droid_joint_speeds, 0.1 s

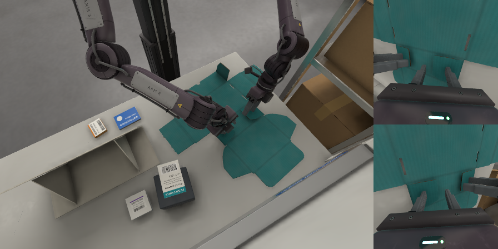R joints 40 24 -57 61 -58 -18 100, 526 -73 32, 8 42 -90, -1 91 42, 47. L joints 49 24 -74 62 -52 -10 111, 525 47 31, 8 -42 -90, 0 91 -42, 48. Torso joints 931. Base. Camera 710 -378 734, -38 23 -90, 61 79 -6

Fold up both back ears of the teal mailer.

[0.00, 0.00, 0.00, 0.00, 0.00, 0.00, 0.00, 0.57, 0.00, 0.00, 0.00, 0.00, 0.00, 0.00, 0.00, 0.55, 0.000, 0.000, 0.000, 0.00]
